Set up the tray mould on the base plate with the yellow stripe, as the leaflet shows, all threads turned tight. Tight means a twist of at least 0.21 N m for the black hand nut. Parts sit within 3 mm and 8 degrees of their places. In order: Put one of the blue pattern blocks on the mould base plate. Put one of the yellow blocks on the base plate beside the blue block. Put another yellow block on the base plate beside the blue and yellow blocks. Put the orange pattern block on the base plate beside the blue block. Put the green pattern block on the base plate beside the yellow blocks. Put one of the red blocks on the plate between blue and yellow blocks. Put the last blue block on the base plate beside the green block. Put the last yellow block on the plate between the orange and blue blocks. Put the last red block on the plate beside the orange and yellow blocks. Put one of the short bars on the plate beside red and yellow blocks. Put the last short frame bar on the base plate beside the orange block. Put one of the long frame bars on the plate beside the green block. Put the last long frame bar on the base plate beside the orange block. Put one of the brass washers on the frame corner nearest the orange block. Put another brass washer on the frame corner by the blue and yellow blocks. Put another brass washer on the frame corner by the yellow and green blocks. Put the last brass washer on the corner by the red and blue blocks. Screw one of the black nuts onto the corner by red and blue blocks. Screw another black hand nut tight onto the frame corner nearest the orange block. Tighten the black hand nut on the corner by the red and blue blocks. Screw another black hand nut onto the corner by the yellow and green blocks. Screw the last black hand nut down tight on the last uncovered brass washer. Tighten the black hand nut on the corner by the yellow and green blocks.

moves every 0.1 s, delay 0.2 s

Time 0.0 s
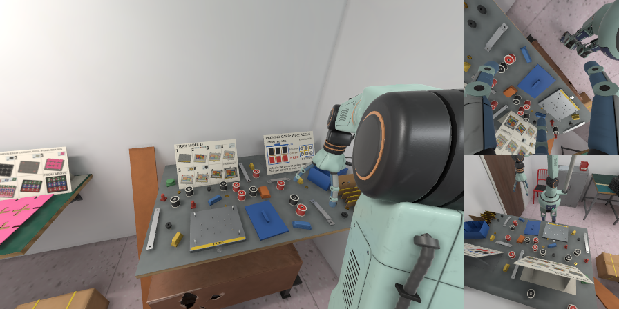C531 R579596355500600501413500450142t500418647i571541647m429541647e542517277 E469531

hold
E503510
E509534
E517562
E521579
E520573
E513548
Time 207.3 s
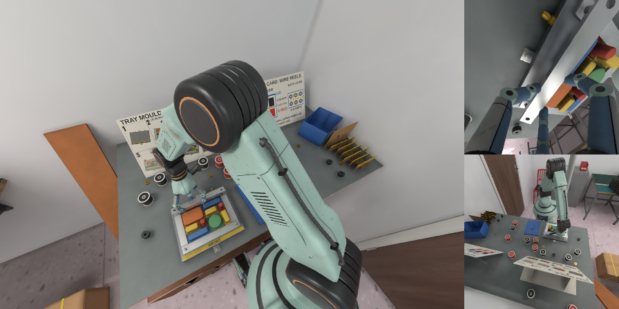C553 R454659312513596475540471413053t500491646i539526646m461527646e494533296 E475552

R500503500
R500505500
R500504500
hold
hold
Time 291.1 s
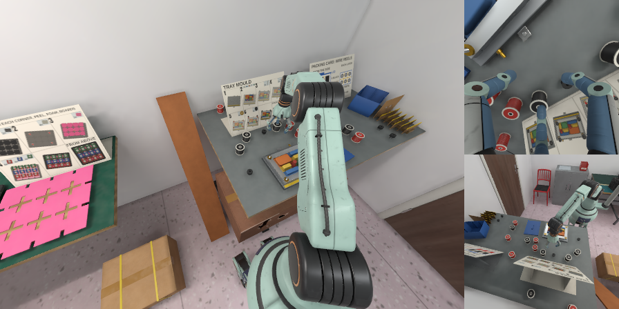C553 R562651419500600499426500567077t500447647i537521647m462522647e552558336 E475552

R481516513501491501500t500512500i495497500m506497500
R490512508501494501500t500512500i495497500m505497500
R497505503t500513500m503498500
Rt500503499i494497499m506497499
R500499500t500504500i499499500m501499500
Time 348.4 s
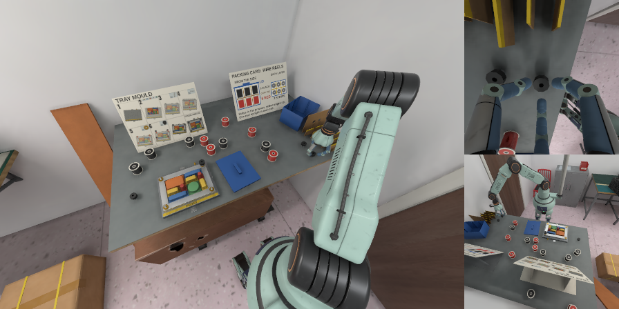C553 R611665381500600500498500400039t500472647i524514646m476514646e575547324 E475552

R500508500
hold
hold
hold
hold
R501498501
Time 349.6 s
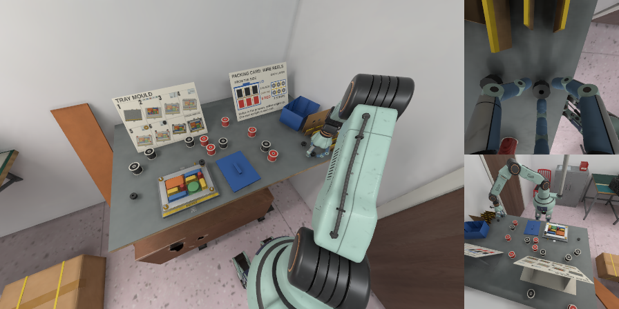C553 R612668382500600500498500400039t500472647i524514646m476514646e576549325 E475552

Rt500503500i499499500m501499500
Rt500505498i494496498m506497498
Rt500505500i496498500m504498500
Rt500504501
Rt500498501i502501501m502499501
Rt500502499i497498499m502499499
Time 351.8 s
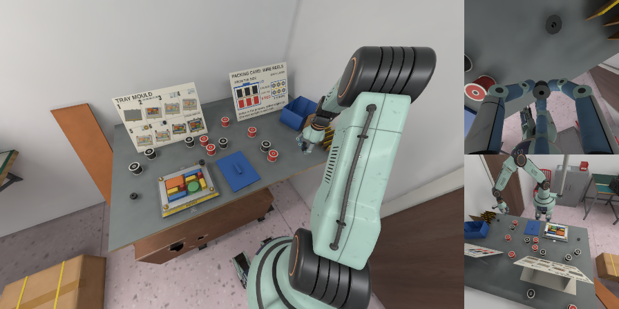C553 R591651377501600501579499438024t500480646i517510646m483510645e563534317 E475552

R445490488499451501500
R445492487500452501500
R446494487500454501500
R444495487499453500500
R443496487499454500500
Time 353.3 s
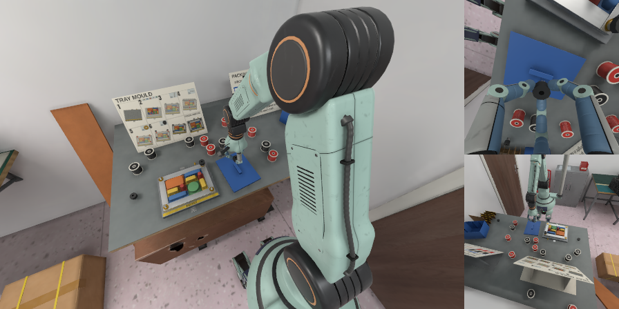C553 R503644357501600501470500596024t500480646i517510646m482510645e525520299 E475552

R444503487499455501500
R444503488499455501500
R444504487499454501500
R444504487500453501500
R444504487500451501500
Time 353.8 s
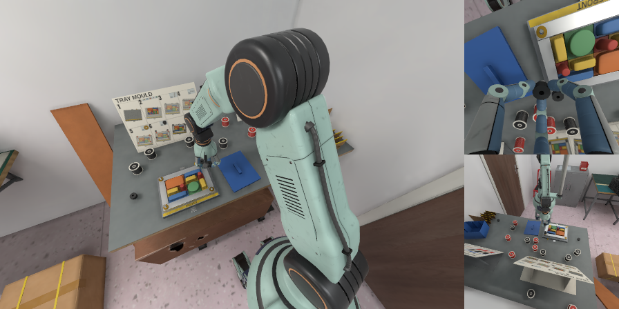C553 R468646350501600500405501532024t500480646i517510646m482510645e511525299 E475552

R445505488500451501500
R447506488500451500500
R450506488499451500500i493494497m509493495
R452506489499451501500
R456507490499450501500
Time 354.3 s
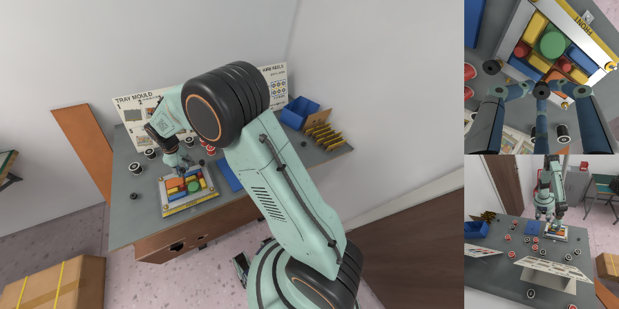C553 R438648343501600501417501444024t500480646i517510646m482510645e495534299 E475552

R461507491500451501500
R468507493500455501500
R476507494500461501500
R485506497500471501500
R491505498500481501500
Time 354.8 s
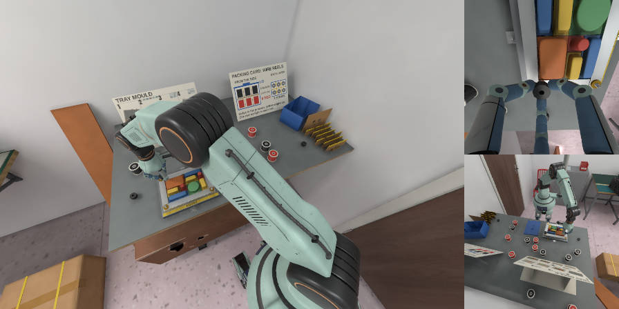C553 R417652338501600500492500400024t500480646i518510646m483510645e482546298 E475552

R496503499500491500500
R499501500500497500500t500508497i494495497m506494497
Rt500506497i496496498m505495497
hold
hold
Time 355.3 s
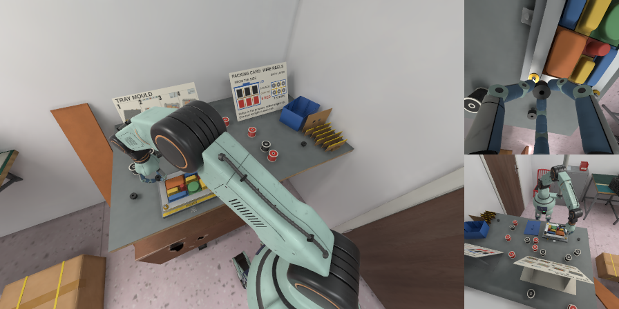C553 R414654337501600500517500401025t500479646i518510646m483510645e479550298 E475552

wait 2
R500500501
R499500503
R498501504500501500500
R497501505
R497500506
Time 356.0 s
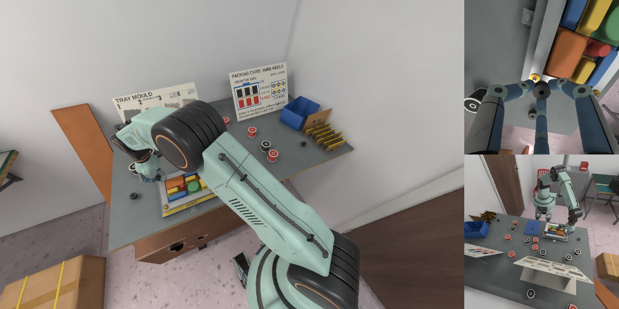C553 R413654338500600500517500401025t500479646i518509646m483510645e479550298 E475552

R498500505500501500500
R498501504
R499501503
R499502502
R500502501
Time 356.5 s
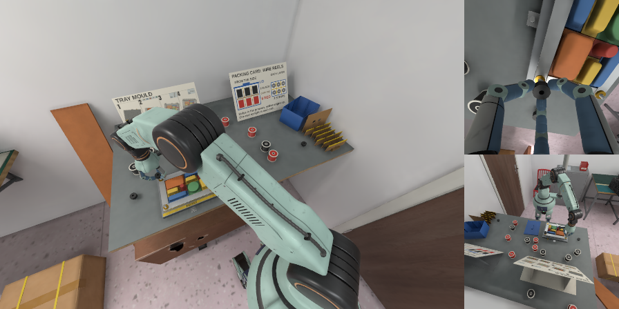C553 R412654341500600500515500401025t500479646i518509646m483510645e478553299 E475552

R500503500
R500503500
R500504500
R500504500
hold
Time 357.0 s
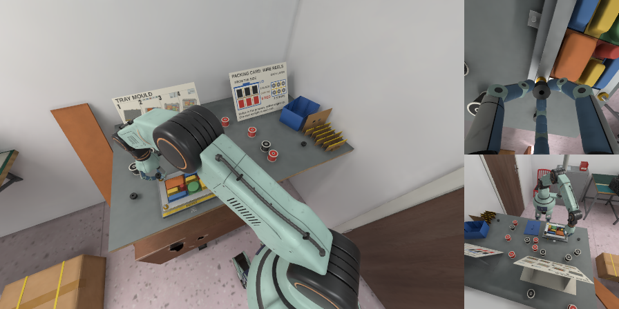C553 R412656341500600500515500401025t500479646i518509646m482510645e478554300 E475552

R500501500
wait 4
Rt500507497i496498498m505494497
hold
R501499500500507500500t500508497i495497498m507493497
R501499500500529500500i495496498
R501500500500549500500t500509496i494495497m509493495
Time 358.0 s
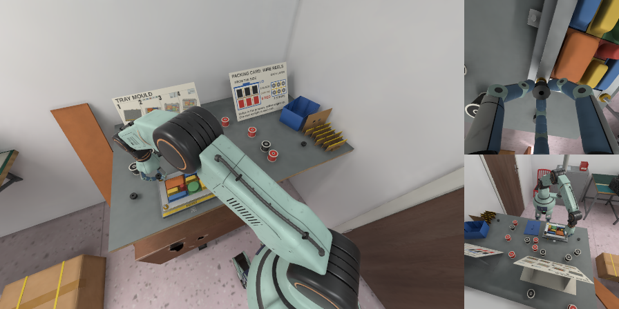C553 R412657341501600500515500401025t500479646i518510646m482509645e477554300 E475552

R501500500500557500500t500511495i492494496m510492494
R501500500500557500500t500512495i491494495m512491493
R501500500500558500500
R501499500500558499500
R501499500500557499500
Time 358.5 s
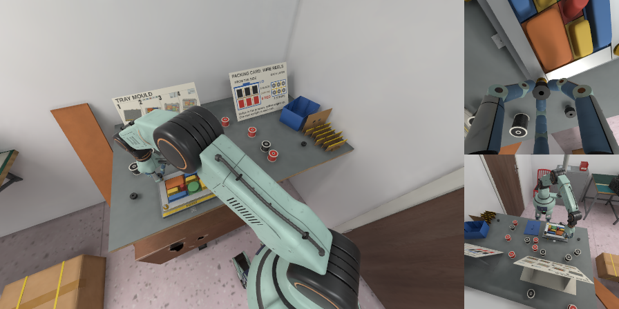C553 R412657341500600500437500422024t500480645i517509646m482509645e478554300 E475552

R501500500500558500500
R501500500500558500500
R501499500500558499500
R500499499500558499500
R500500499501557500500i489493495m511489493
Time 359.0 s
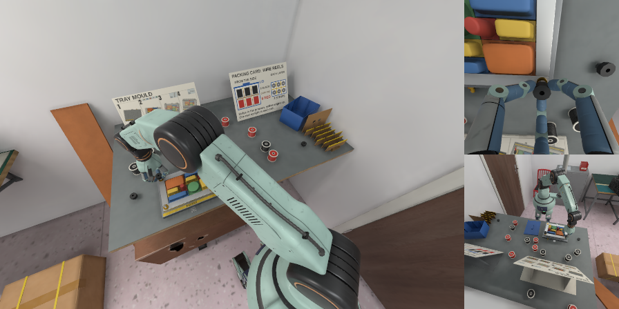C553 R412657341500600499402500519024t500481645i518510646m482510645e478554300 E475552

R500500500501557500500
R500499500500557500500
R500499500500558500500
R501500500500558500500
R501500500500558500500
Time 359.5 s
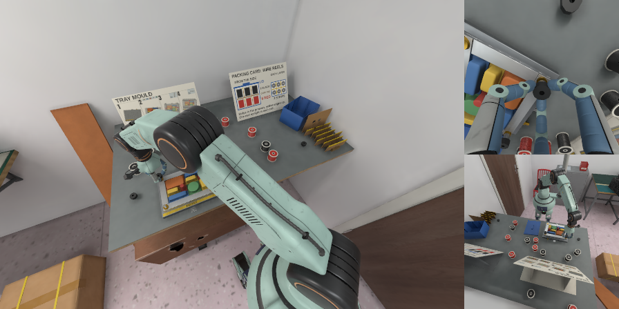C553 R412657341500600500471500596024t500480646i518510646m482510645e478554300 E475552

R500499500500557500500
R500499500500556499500
R500500500500558499500i489495496m511490494
R500500500501557500500
R501500500501556500500
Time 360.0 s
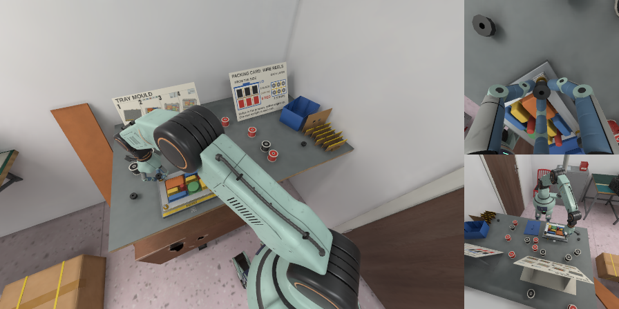C553 R412657341500600500572501569024t500480646i518509646m482509645e478554300 E475552

R501500499500558500500
R501500500500550500500
R500500500500528499500
R500500500500509499500
Rt500509496i494497497m509493495
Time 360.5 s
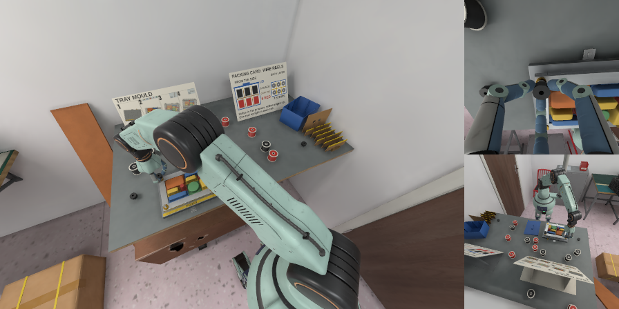C553 R412657341499600500596501473024t500480646i517509646m482509645e478554300 E475552

Rt500508496i495497498m508494496
Rt500505498i497498499m505496498
Rt500502500i499499500m501499500
Rt500499500i501501500m499501500
R500500500500499501500t500497500i502502500m497501500
R500500500500492500500
R500500500500471500500
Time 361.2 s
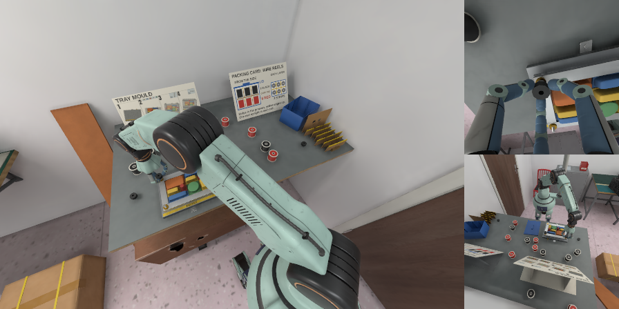C553 R412657341500600500594500466028t500478646i518510646m480510646e478554300 E475552

R500500499499452500500i502501500m500501500
R500500499499444500500t500499500i502501500m500502500
R500500500500442500500i502501500
R500500500500441500500
R500500500500441500500t500499500m499501500
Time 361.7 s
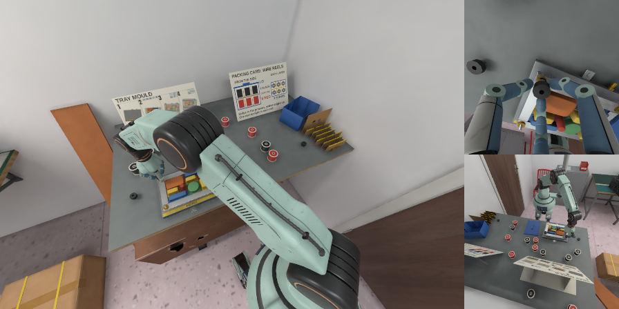C553 R412657341500600500593500537033t500475646i521512646m479512646e478554300 E475552

R500500500499443501500
R500500500499442500500
R500500500500443500500
R500500500500441500500
R500500500500442500500
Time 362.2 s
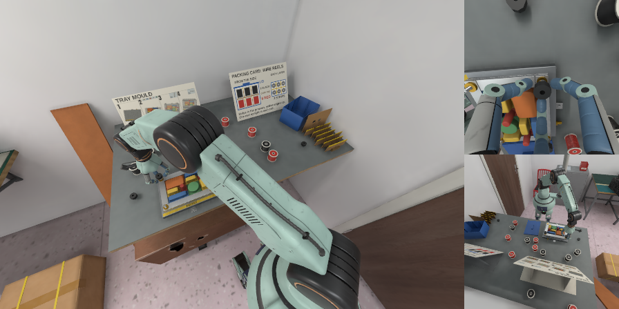C553 R412657341500600500509500600035t500474646i522513646m478513646e478554300 E475552

R500500500500443500500
R500500500499442500500
R500500500499441500500
R500500500500442501500
R500500500500442501500
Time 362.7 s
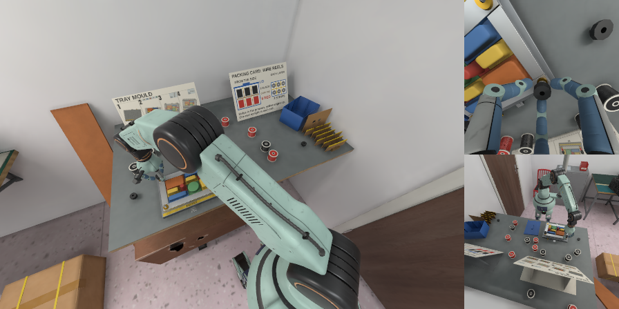C553 R412657341500600500415500553035t500474646i522513646m478513646e478554300 E475552

R500500500500441500500
R500500500500441500500
R500500500500441500500
R500500500500443500500
R500500500500442500500
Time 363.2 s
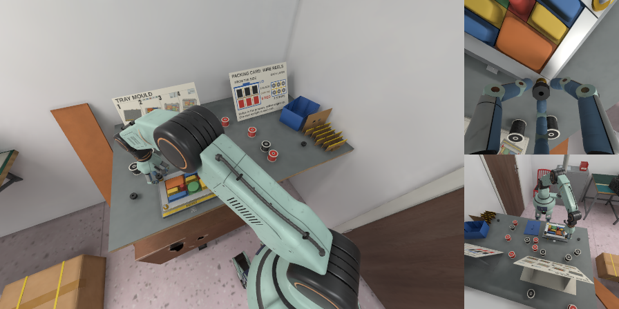C553 R412657341499600499415499448035t500474646i522513646m478513646e478554300 E475552

R500500500500442501500
R500500500500443501500
R500500500500442500500
R500500500501442500500
R500500500500447501500
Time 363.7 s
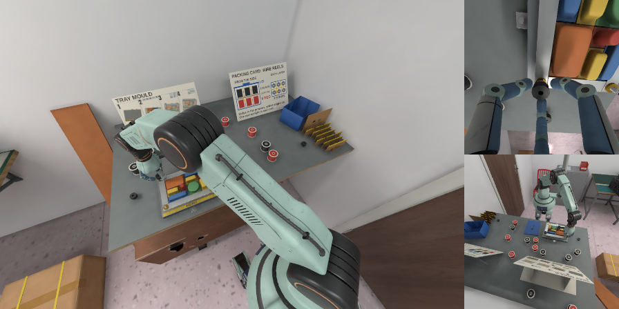C553 R412657341500600499508499400035t500474646i522513646m478513646e478554300 E475552

R500500500500459501500
R500500500500474500500
R500500500500488500500
hold
R500500500500500500500
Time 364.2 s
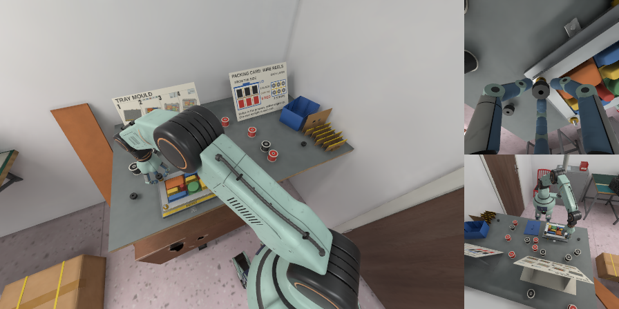C553 R412657341500600500574500433035t500474646i522513646m478513646e478554300 E475552

hold
Rt500508500i493496500m506497500
R499500500t500511500i491495500m509495500
R499500500501501499500t500505500i496498500m504497500
Rt500501498i496497497m502499498
R500501499500508500500t500506495i490493493m507496495
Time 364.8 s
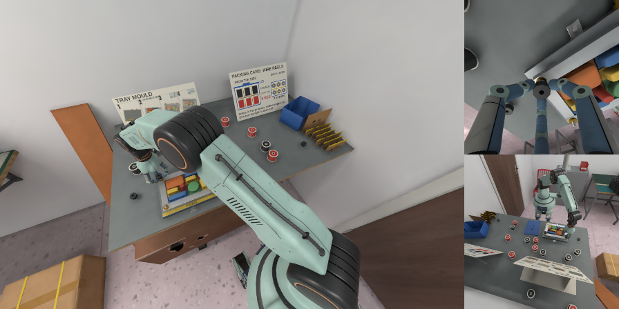C553 R412657341500600500574500433025t500479647i518511648m483510647e478554300 E475552

R500501500500528500500t500508495i488492493m509495495
R500500500500547500500i489494494m507495496
R500499500500554500500t500509497i488493494m508495496
R500499500500555500500t500509496
R500499500501556500500m509495496
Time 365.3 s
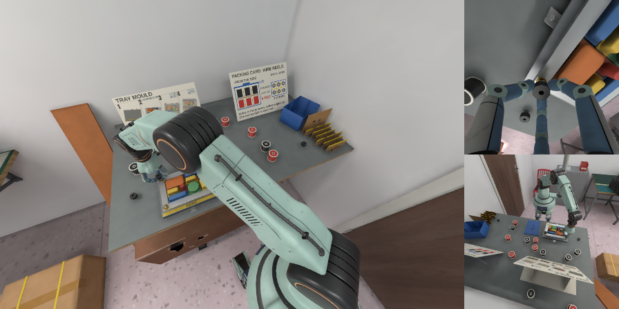C553 R412657341500600500533500406024t500479645i517510646m484510645e477554300 E475552

R500499500501556500500
R500499500500555500500
R500500500500555500500
R500500499500556500500
R500499499500555500500
